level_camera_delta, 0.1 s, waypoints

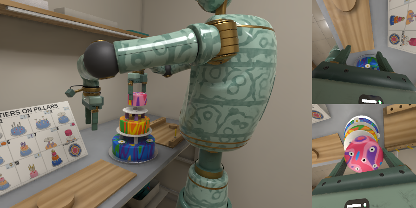R -87 181 989, 1 100 0, 51 0 86, 100. L -249 261 745, -2 100 -1, -56 0 83, 76. Base. Camera 1292, 1 21 98, 100 -6 0

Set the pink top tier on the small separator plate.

R494505488500501501492 L500500500500499500500 B500500500
